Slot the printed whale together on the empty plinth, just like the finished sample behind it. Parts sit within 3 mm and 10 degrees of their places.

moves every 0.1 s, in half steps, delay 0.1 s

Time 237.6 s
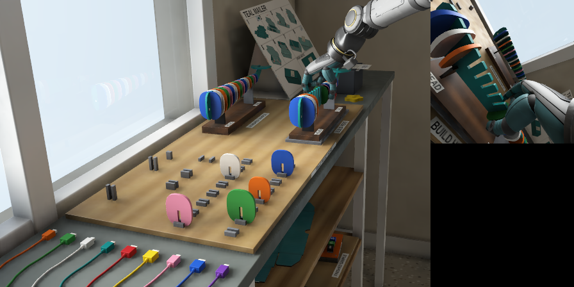C519 R560589585511596525411498546028t513511604i513568605m505537560e614520498

Rm500500506
hold
hold
Rm500501507
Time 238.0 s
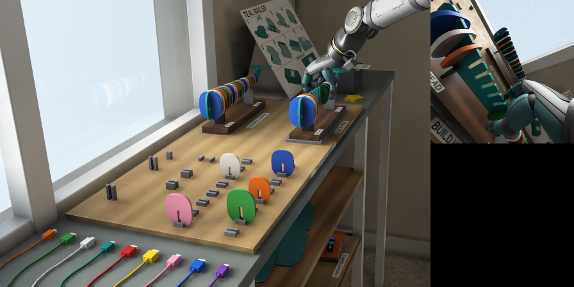C519 R560589585511596525411498546028t513511604i513568605m506536559e614520498

hold
Rm499501508
hold
R502520501m499501508
R502502501m500501508
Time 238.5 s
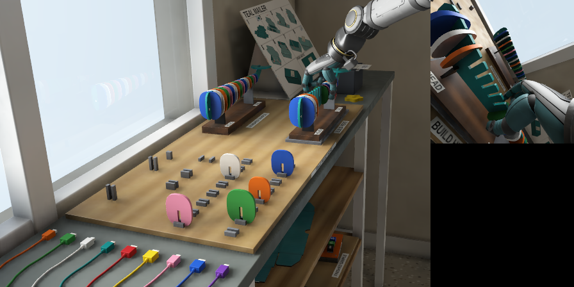C519 R560589585511596525411498546028t513511604i513568605m505537560e614520498

R502476501m500501509
R501440498m500500508
R494408491t500497500i500502500
R480408457m500499497
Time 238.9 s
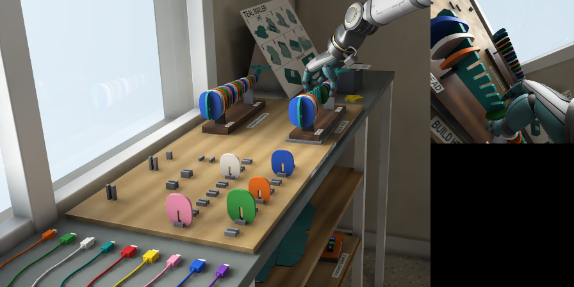C519 R560586585511596524411499546028t513511604i513568605m505537568e614519497

R465432421t500498500m500500494
R449464391
R443484377500498500500
R441496373
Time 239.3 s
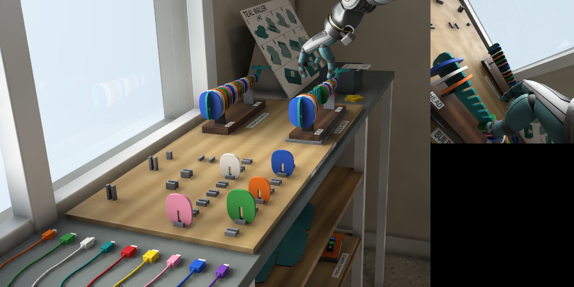C519 R556573575511596524411499546031t513509604i513569605m505537563e614514488

R442500371
R441500373
R441502373
R441508373498500499500
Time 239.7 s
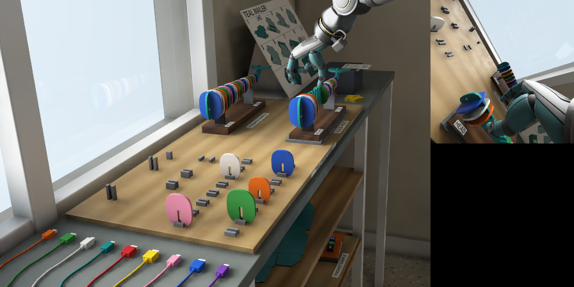C519 R546573554511596524411499545031t513509604i513569605m505537563e616509476

R441516373
R441522373
R443528374498498499500
R441532375
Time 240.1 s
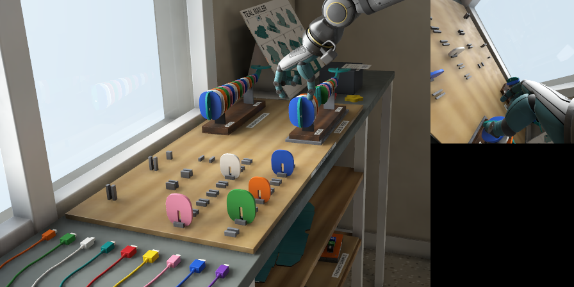C519 R537575533512596524411499545031t513509604i513569605m505537563e617507469

R441534375
R441534375
R441534375
R444532375
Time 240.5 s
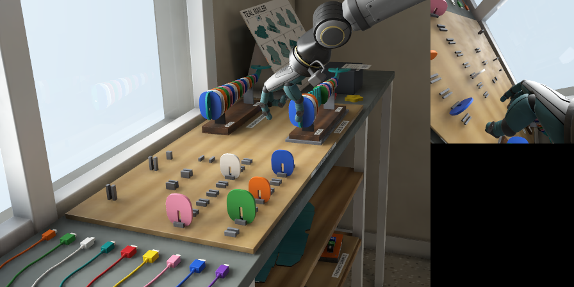C519 R528580513512596524410500544031t513509604i513569605m505537563e616507466

R443532377
R444532378
R447532387
R461536413497498500500
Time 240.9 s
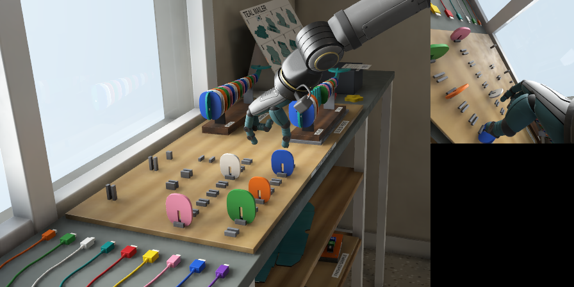C519 R519585493512596524410500544031t513509604i513569605m505537563e610509463

R473536442
R486528472
hold
R500506497500500500500
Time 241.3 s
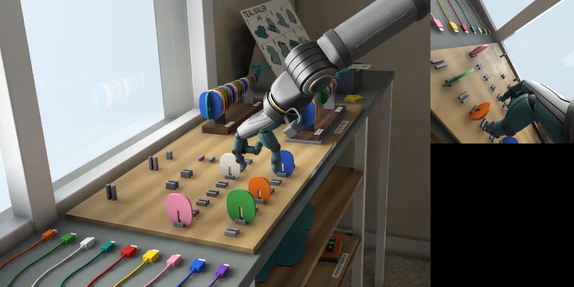C519 R513591481512597523410500544031t513509604i513569605m505537563e604511461

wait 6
R500500503
hold
hold
R500516503
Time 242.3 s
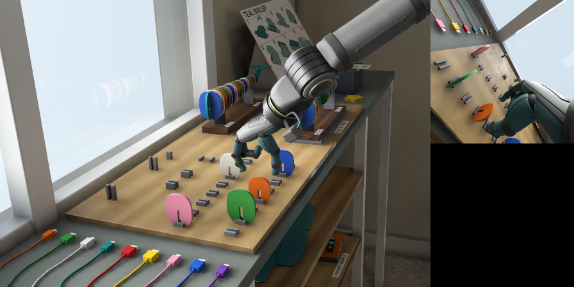C519 R513592480512597523410500544031t513509604i513569605m505537563e603511461

R500532503
R500546500e481510506
R500546500
R500534500
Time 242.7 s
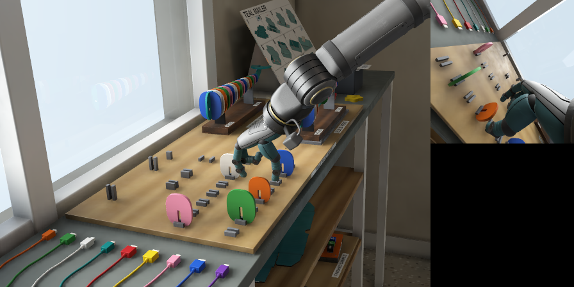C519 R513596480512597523410500544031t513509604i513569605m505537563e602512461

hold
hold
Rt500504500i500497500
Rt500506500i500495500
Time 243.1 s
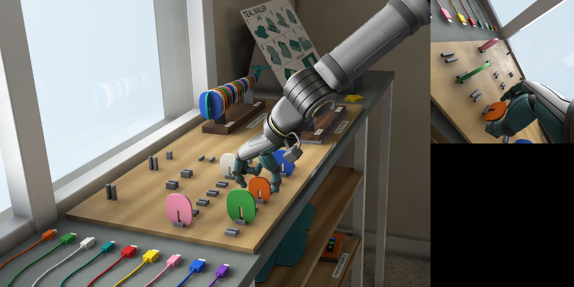C519 R513600480512597523410500544031t513509604i513569605m505537563e600513462

Ri500495500
Rt500504500i500495500
Rt500499500i500499500
Rt501506499i501493499m500500499
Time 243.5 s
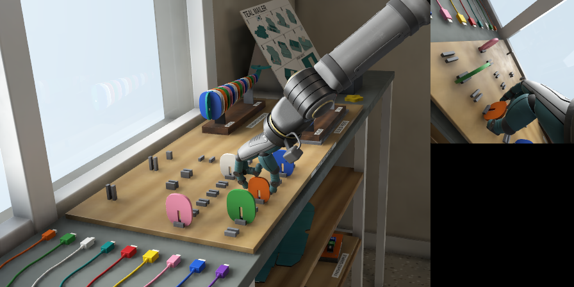C519 R513600480512597523410500544025t513514604i513565605m505537563e600513462

Rt501514498i501487498m500500497
Rt501518497i502483497
Rm500500497
Rt501519496i502482496m500500497
